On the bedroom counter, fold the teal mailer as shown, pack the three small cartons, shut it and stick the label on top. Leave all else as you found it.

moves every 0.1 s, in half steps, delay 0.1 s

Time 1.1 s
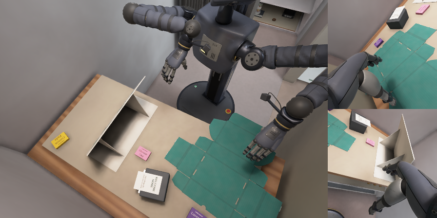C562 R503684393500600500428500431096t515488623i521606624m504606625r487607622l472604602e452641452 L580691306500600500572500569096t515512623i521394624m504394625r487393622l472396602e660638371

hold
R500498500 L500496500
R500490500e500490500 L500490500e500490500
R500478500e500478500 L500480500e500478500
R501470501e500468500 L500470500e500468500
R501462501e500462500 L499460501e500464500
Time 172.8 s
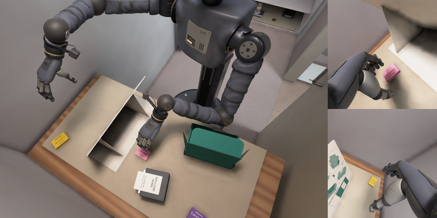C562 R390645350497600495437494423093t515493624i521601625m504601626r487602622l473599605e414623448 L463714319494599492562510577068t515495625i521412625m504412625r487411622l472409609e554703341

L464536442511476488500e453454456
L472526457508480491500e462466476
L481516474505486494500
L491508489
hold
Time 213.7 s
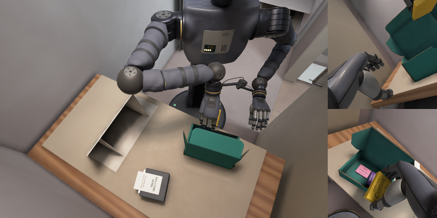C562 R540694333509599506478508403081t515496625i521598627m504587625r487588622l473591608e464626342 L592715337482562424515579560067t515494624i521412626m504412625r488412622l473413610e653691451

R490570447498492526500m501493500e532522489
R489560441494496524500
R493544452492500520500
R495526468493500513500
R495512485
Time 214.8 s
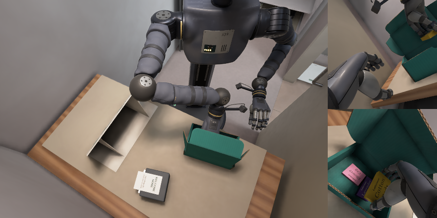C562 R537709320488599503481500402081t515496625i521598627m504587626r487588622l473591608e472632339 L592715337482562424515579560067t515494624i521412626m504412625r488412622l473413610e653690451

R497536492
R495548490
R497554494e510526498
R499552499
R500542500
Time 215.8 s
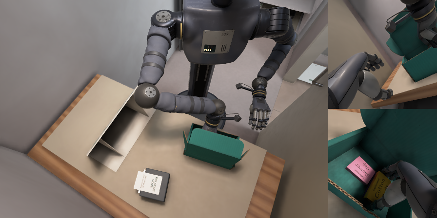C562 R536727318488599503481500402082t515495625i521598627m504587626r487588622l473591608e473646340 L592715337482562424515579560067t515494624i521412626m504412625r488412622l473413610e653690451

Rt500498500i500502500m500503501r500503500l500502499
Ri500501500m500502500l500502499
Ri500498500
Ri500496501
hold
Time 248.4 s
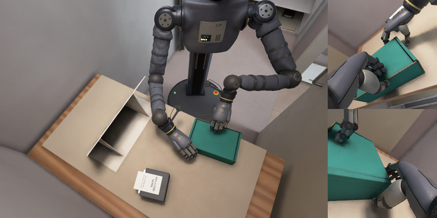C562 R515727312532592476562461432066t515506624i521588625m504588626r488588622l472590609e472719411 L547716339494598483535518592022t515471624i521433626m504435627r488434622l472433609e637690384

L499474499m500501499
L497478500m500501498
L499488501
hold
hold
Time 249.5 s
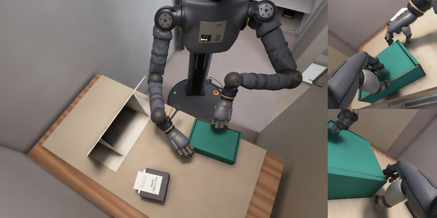C562 R510724310528591468556458429043t515518624i521575625m504576626r488576622l472577609e471721414 L546711339494599484535517592021t515471624i521435626m504435625r488434622l472433609e636688383

R467488491487530499500t500502500i500495500m500494500r500495500l500495500
R470490491489530498500t500503500i500497500r500497500e507514525
R471492490490530499500t500502499m500498499e499510521
R471492490490532499500t500512498i500494499m500496499e509512519
R471494490490532496500t500503500i500498500m500499500e516512518
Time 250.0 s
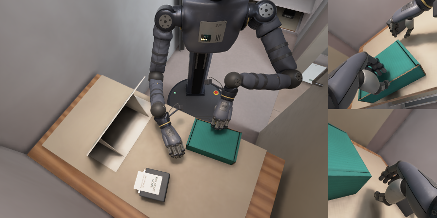C562 R501721307518586452534449421028t515524624i521568625m504568625r488569622l472571609e472724421 L546711339494599484535517592021t515471624i521435626m504435625r488434622l472433609e636688383

R471494490490530496500t500508499i500495499m500497500e515510516
R471494490490530499500t500496501i500503500m500501500e517510514
R471494490490532499500e523510510
R471492490489532498500e527508509
R469494490489530498500e527508509
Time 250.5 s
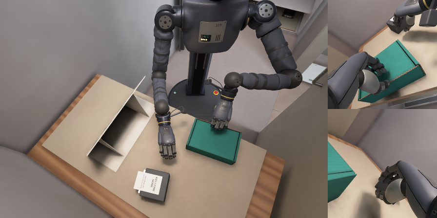C562 R492719304504580441508441420025t515527624i521567625m504567625r488569622l472571609e478727424 L546711339494599484535517592021t515471624i521435626m504435625r488434622l472433609e636688383

R466496490487528499500e523506508
R457498487483524501500e507504510
R449500485479520502500e495504512
R440504485475518504500e492504512
R439506484472514504500e509504511
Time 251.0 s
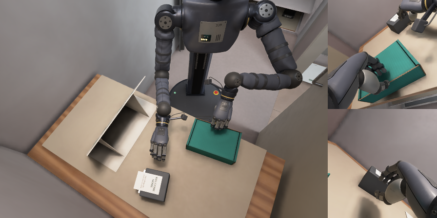C562 R480717300489570429490428431026t515526624i521568625m504567625r488569622l472571609e479728427 L546711339494599484535517592021t515471624i521435626m504435625r488434622l472433609e636688383

R444506486475512504500e528504505
R453504489479510505500
R459504489482508505500
R463502490483508503500
R469502493486508503500
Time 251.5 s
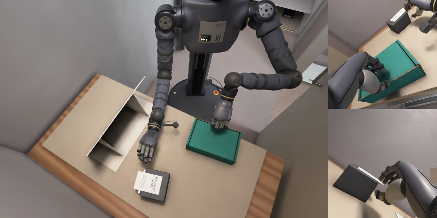C562 R465718296479553418488415449026t515526624i521568625m504567625r488569622l472571609e488728426 L546711339494599484535517592021t515471624i521435626m504435625r488434622l472433609e636688383

R477504495490506502500
R487502496
hold
hold
hold
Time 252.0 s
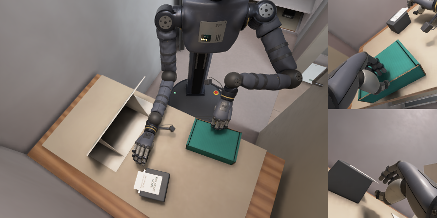C562 R461718295476547415487412454026t515526624i521568625m504567625r488569622l472571609e491728424 L546711339494599484535517592021t515471624i521435626m504435625r488434622l472433609e636688383

R500500494
R497500486
R493500472
R489500462
R489500459
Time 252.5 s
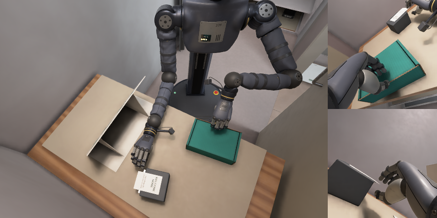C562 R460718289476547415487412454026t515526624i521568625m504567625r488569622l472571609e491725418 L546711339494599484535517592021t515471624i521435626m504435625r488434622l472433609e636688383

R489500462499500501500
R492498468
R493498475
R494500483
R495500490
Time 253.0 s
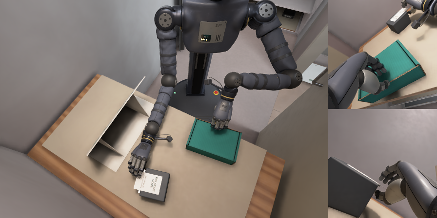C562 R457718281476547415487412455026t515526624i521568625m504567625r488569622l472571609e491721409 L546711339494599484535517592021t515471624i521435626m504435625r488434622l472433609e636688383

hold
R500500500
Rt500504500i500497500m500496500r500495500l500496500
Rt500505500l500495500
Ri500496500m500496500r500494500l500495500
Rt500504500i500496500m500495500r500494500l500495500
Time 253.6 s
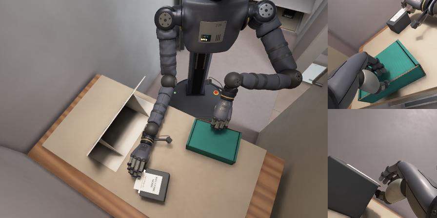C562 R457718280476547415487412455020t515530624i521566625m504564625r488564622l472567609e491720409 L546711339494599484535517592021t515471624i521435626m504435625r488434622l472433609e636688383

Rt500504500i500496500r500494500l500495500
Rt500504500i500496500m500495500r500494500l500495500
Rt499504500i500496500m500495500r500494500l500494500
Rt499504500i500496500m500495500r500494500l500494500
Rt500504500i500496500m500495500r500494500l500494500
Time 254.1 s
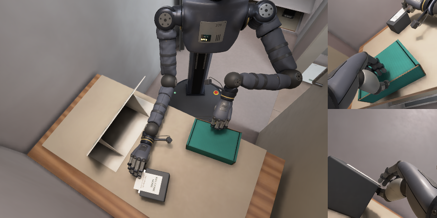C562 R457718280476547415487412455008t515535624i521560625m504557625r487555622l472559609e491720409 L546711339494599484535517592021t515471624i521435626m504435625r488434622l472433609e636688383

Rt500505500i500496500m499500500l500495500
Rt500505500i500496500m500501500
Rt500505500i500496500
Rt500503499i500499499m500497499
Rt501508496i500496498m500495498
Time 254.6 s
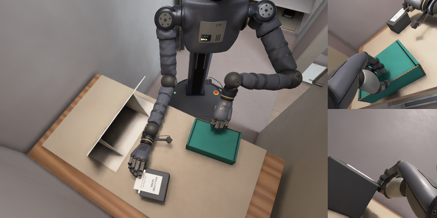C562 R457718281476547415487412455000t515541625i521556626m504557626r487550622l472553609e491720409 L546711339494599484535517592021t515471624i521435626m504435625r488434622l472433609e636688383

Rt502514494i499492497m500494498
Rt502515494i499491497
Rt502513495m500494498
Rm500493497
Rt501511495
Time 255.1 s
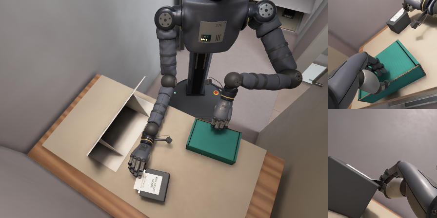C562 R457718280476547415488412455000t515544623i521556625m504556626r487550622l472553609e491720409 L546711339494599484535517592021t515471624i521435626m504435625r488434622l472433609e636688383

Rm501493497
hold
hold
R500498500
R500492500
R500482500
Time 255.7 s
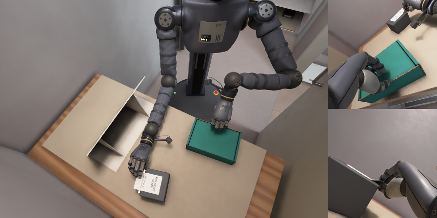C562 R457718280476547415487412455000t515544623i521555625m504555626r487550622l472553609e491720409 L546711339494599484535517592021t515471624i521435626m504435625r488434622l472433609e636688383

R500472503
R500464503
R501462501
R504456501
R507452501e493498496
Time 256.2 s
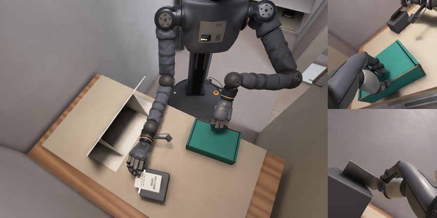C562 R457709280476547415487412455000t515544623i521555625m504554625r487550622l472553609e487720409 L546711339494599484535517592021t515471624i521435626m504435625r488434622l472433609e636688383

R508452500e496496493
R508454500
R507464501
R504476501
R501488501
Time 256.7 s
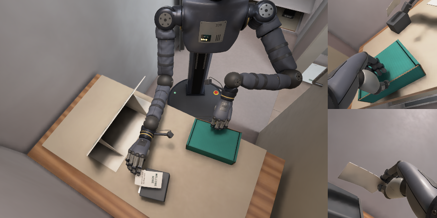C562 R459698281476547415487412455000t515544623i521555625m504554625r487550622l472553609e486719408 L546711339494599484535517592021t515471624i521435626m504435625r488434622l472433609e636688383

R500494500
hold
hold
R512500508 L504492496t500496500i500504500m500504500r500505500l500504500e506490497
R528498517 L512482490t501495499i500503499m500501500e511484497
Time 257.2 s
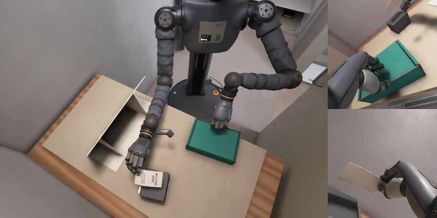C562 R460697281476547415487412455000t515544623i521555625m504554625r487550622l472553609e486720408 L546711339494599484535517592021t515471624i521435626m504435625r488434622l472433609e636687383

R549496532e532518527 L521470481t502484495i500509497m500504498e517478497
R565494544e533524538 L527464474500504500500t500496499i500503499m500501500
R574494550e530524544 L533464465504510498500t501490497i500506499m500504499
R577494552t501511496i500491496l500499500e523522546 L535472459507518496500t501486495i499508498m500505499
R580494552e517520546 L538480453508526494500t499504501i500498501m500499500
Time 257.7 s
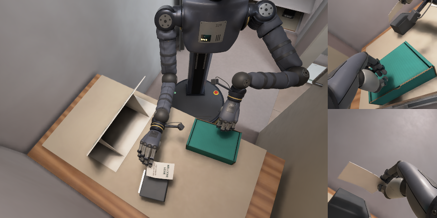C562 R476696291476547415487412455000t515544623i521555625m504554625r487550622l472553609e494725419 L553703331494599486541515590002t516459622i521444624m504440624r488439622l472437609e642679382

R580494552e513518542 L538486451511530491500t499511504i500495502m500498502
R581498551500502500500e511514538 L538488451511532491500m500498502
R582500549500506500500e510510534 L538488451512532492500
R584504548500508500500e509506525 L536488452511532494500
R584506545500510500500e505504515 L534488455510530493500
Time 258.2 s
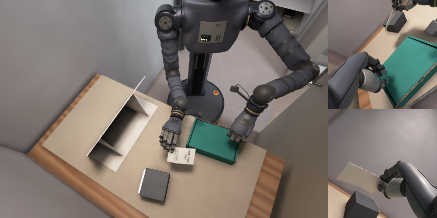C562 R498695306473547416486412456000t515544623i522554625m504554625r487550622l472552609e498729429 L564699318500600498565502576012t515466625i521440626m504439626r488439622l472437609e644671380

R585508544500510500500e499502504 L527492465507524493500
R585506544500510500500e497498492 L518494475504518496500
R585508544500512500500e498496482 L509496487503510497500
R585506544501512499500e503490473
R581508542503510500500e507486466
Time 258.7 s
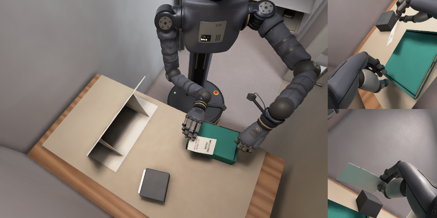C562 R522697318464546419481411458000t515544623i522554625m504554625r487550622l472552609e498728426 L569697311504600503578495563012t515467625i521440626m504440626r488439622l472437609e641668378

R575506540501510501500e510484463
R555506529e510486466
R536504517501504499500e506488473
R517502508e504492484
hold
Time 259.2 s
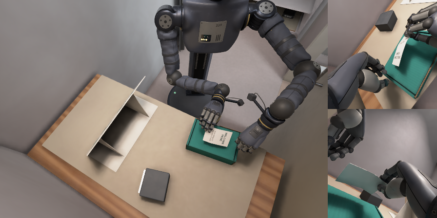C562 R537698326459547422478412459000t515544623i522554625m504554625r487550622l472552609e500725418 L569697311504600503577495563012t515467625i521440626m504440626r488439622l472437609e641668378

Rt501510496i499492497m500494496
hold
hold
hold
R497500500
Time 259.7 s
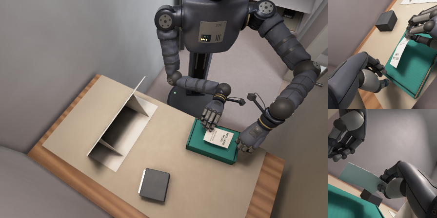C562 R538698326459547422478412458000t515544623i521555625m504554624r487550622l472552609e500725418 L569697311504600503577495563012t515467625i521440626m504440626r488439622l472437609e641668378

L500500500
hold
hold
R500506500e494498495
R500514503e487498491
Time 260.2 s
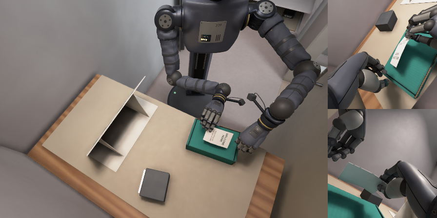C562 R537698326459547422478412458000t515544623i521555625m503554624r487550622l472552609e499725418 L569697311504600503577495563012t515467625i521440626m504440626r488439622l472437609e641668378

R500522503e483496486
R500530503500502500500e478494485 L496500502
R500532506e478494485 L486504506
R500528508e486498495 L471512511
R497526509 L447518519
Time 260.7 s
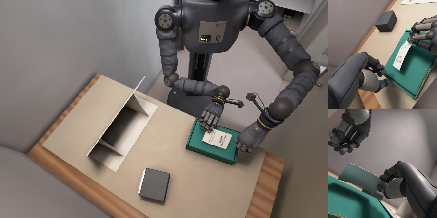C562 R537706327459547422478412459000t515544623i521555625m503554624r487550622l472552609e494724415 L567698312504600503577495563012t515467625i521440626m504440626r488439622l472437609e640669377

R499522510 L430526525
R500520511 L432536526
R500518508 L444542522
R500514506 L468548514
R502508504 L486548506
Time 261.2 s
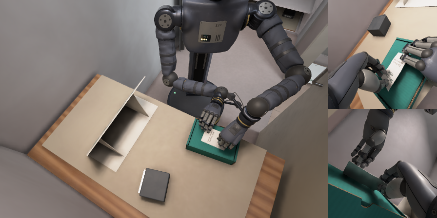C562 R537711330459547422477412459000t515544623i521555625m503554624r487550622l472552609e493725418 L551707318504600503577495563012t515467625i521440626m504440626r488439622l472437609e632674376

L499542501
L500532500
R500500500 L500522500
L500520503i501496501
L500518503
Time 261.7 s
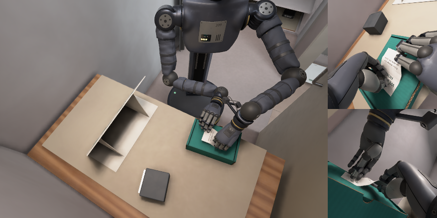C562 R537712330459547422478412459000t515543623i521553625m503555625r487550622l472552609e493725418 L550714318503600502577496563010t515467625i520444624m504440625r488439622l472437609e632678377

Li501493502m500499500
Li501492503
Li501490503
Rt500508497i499494498m501495498 Lm500498500
Rt500503499i500498499m500498499 Li501489503
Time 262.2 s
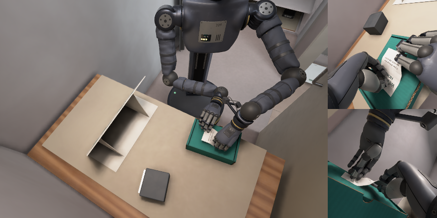C562 R537712330459547422478412459000t515543623i521553625m503555625r487550622l472552609e493725418 L550714318503600502577496563010t515467625i521444624m504440625r488439622l472437609e632678377

Rt500499500i500501500m500501500r500501500l500501500 Li501488503m500499500
Rt500498500i500502500m500502500r500503500l500503500 Li501487504
Rt501497500i500504500m500503500r500504500l500504500 Li501486504m500501501
Rt501497499i500505500m500504499r500505500l500505500 Li501486504
Rt501494500i500506501m500506500r500511500l500509500 Li501486504
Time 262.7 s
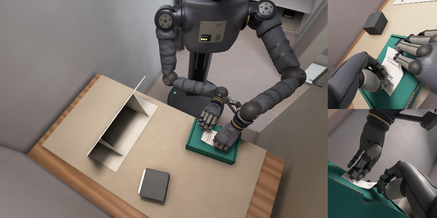C562 R537712330459547422478412459004t515538624i521556625m503558625r488554622l472555609e493725418 L550715318503600502577496563011t515467625i521442625m504439625r488439622l472437609e632678377

Rt500492500i500505501r500509500l500508500 Li501486503
R499500499t500492501m500502501l500507500 Li501486503
Rt500493501i500502500 Li501485502
Rt501494501 Lm500499500
R501500499 Li501485502
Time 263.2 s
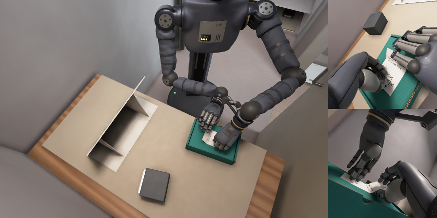C562 R537711330459547422477412459016t514531624i521562625m503563626r487563622l472565609e493725418 L550715318503600502577496563012t515467625i521440625m504440625r488439622l472437609e632678377

R500498500t501495501 Li501486503
R497498500t500501500
R494500500t500503500
R490500505 Li501489502
R488500510t500502500 Li501490502
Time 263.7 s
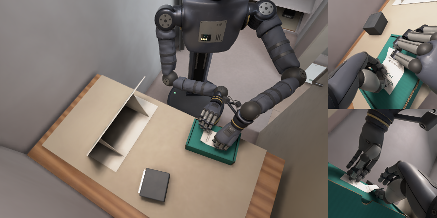C562 R537711331459547422478412459018t515529625i521563625m503563626r487563622l472565609e492725418 L550714319503600502577496563014t515467625i521437626m504439625r488439622l472437609e632678377

R484500518
R481500523
R478502526 Li500491503
R480502528
R484502520 Li500492502
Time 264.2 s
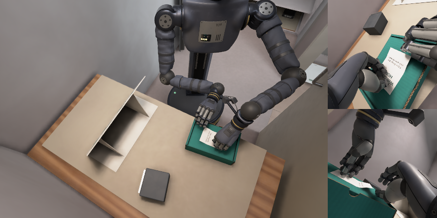C562 R532711338459547422478412459017t516530625i521563625m503563626r487563622l472565609e487727423 L550714319503600502577497563014t515467625i521438626m504439625r488439622l472437609e632678377

R489502512
R494502503
R499502499 Li501492501
hold
hold
Li501493502
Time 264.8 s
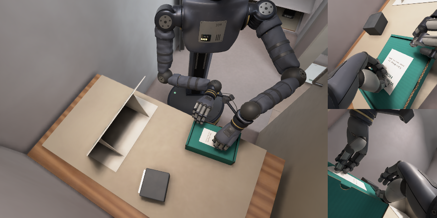C562 R530711341459547422478412459017t516530625i521563625m503563626r487563622l472565609e485728425 L550714318503600502577497563014t515467625i521438626m504439625r488439622l472437609e632678377

hold
R500502494
L501518501503502497500i500494502
R500502497
Li500494501
hold
R499500499 Li501494501
R494496503
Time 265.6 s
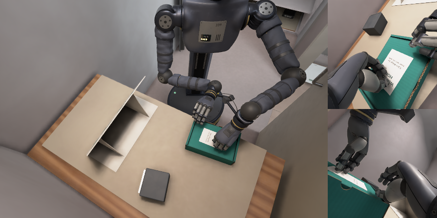C562 R530711340459547422478412459017t516530625i521563625m503563626r487563622l472565609e485728425 L550714318503600502578497563013t515467625i521438625m504439625r488439622l472437609e632678377

R488492510t499496500i500504500m501504500r500504500l500504500
R478484521t499488500i500513500m501512500r500511500l500512500 Li501495502
R467478529500498500500t500480500i500520500m500519500r500517500l500519500e464500513 L501516501
R456474533501494501500t500476500i500524500m500523500r500522500l500522499e447498516 L501504501
R449472532500492500500m500517500r500518500l501516498e436496522 L496494504i500495501
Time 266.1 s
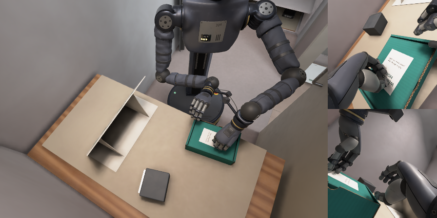C562 R525706346460547421478412458047t515516625i521578626m504577626r487577622l472580610e477728428 L550714318503600502578496563013t515467625i521438626m504439625r488439622l472437609e632678377

R442470530500492500500e429490524 L479488508i500497501
R437470532500490500500 L464484513i500501500
R439470533500490500500 L461490516i500504499
R444474530499490501500 L469500512i500505498
R460482520499492501500 L483514506
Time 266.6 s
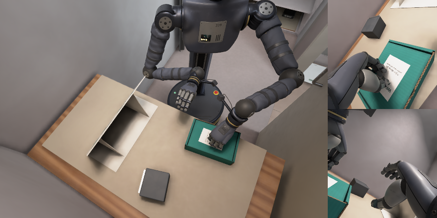C562 R509698355467547418482412456073t515502625i521591625m504591626r487591622l473592608e456724436 L543712321504600503578495562014t515467625i522437626m504439625r488439622l472437609e627677375

R475490512500496500500 L496522502
R489494506 L501522501
L503514500
L503506500
R500502497 L501498501i499499501
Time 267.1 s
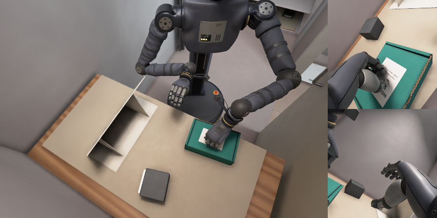C562 R504696358470547417484412456073t515502625i521591625m504591626r487591622l473592608e452722438 L541715322503600503578496563012t515467625i521440625m504440625r488439622l472437609e627678375

L492488503
L479480508
L465482514
L460494517
L469510512
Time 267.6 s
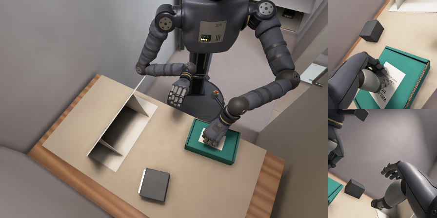C562 R504696357470547417484412456073t515502625i521591625m504591626r487591622l473592608e452722438 L536711324504600503578495563013t515467625i520439626m504439625r488439622l472437609e622677373

L485520505
L496522502e499504501
L501520501
Li501500500
L503508500i501499500
